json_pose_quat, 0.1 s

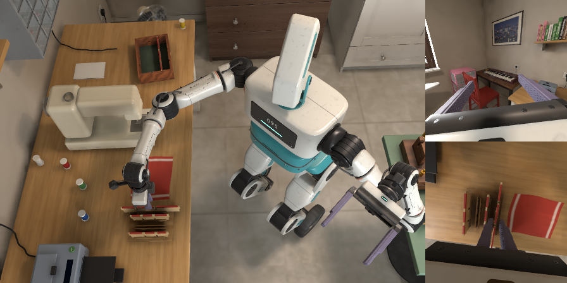R 601 -189 43, 0 0 -100, -69 -72 0, 20. L 345 423 397, 100 1 -7, 2 -99 13, 128. Base. Camera 782 441 1463, -33 -39 -86, -72 69 -5
{"right": {"position": [0.601, -0.189, 0.043], "rotation": [0.001, 0.928, -0.373, 0.002], "gripper": 0.020}, "left": {"position": [0.345, 0.423, 0.397], "rotation": [0.042, 0.730, 0.052, 0.680], "gripper": 0.128}, "base": [0.000, 0.000, 0.000]}

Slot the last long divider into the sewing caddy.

{"right": {"position": [0.602, -0.190, 0.032], "rotation": [0.001, 0.927, -0.374, 0.002]}}
